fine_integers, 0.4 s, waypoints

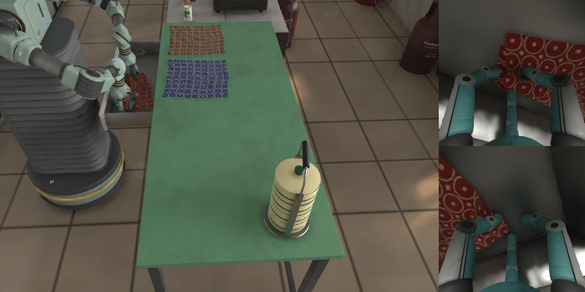R 397 -107 696, 0 -4 -100, -87 -49 2, 39, tips 0 -28 147, 24 14 146, -24 14 147. L 399 166 696, 1 4 -100, 86 -50 -1, 48, tips 0 32 146, 27 -16 146, -28 -16 146. Base. Camera 767 -1421 1847, 5 67 -74, 100 -7 1
39692,-10657,69558,26833,-15623,337,3942,0,-2759,14665,2385,1412,14633,-2411,1391,14684,39926,16601,69639,-26970,-15462,-426,4774,0,3187,14638,2733,-1598,14647,-2771,-1616,14643,0,0,0

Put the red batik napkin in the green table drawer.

40164,-10639,75473,26832,-15627,338,3976,0,-2773,14665,2391,1429,14628,-2409,1381,14668,40513,16630,75556,-26970,-15461,-430,4844,0,3197,14636,2782,-1624,14632,-2768,-1629,14641,-1,5,2
